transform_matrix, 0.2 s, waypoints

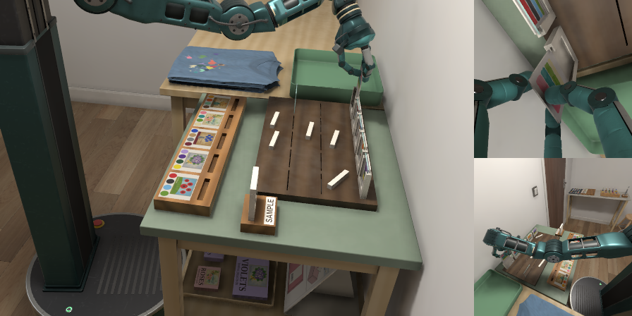R 747 44 143, 29 5 -96, -36 93 -6, 21, tips 0 -27 152, 0 0 145, -25 14 153. Base. Camera 376 -1119 649, 4 83 -56, 100 -2 3
matrix: -0.889 -0.360 0.285 0.747 -0.361 0.931 0.050 0.044 -0.283 -0.059 -0.957 0.143; gripper: 0.021; thumb: 0.000 -0.027 0.152; index: 0.000 0.000 0.145; middle: -0.025 0.014 0.153
base: 0.000 0.000 0.000

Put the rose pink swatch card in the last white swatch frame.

matrix: -0.892 -0.360 0.274 0.747 -0.376 0.927 -0.004 0.048 -0.252 -0.107 -0.962 0.139; gripper: 0.023; thumb: 0.000 -0.025 0.152; index: -0.008 -0.004 0.138; middle: -0.023 0.013 0.153
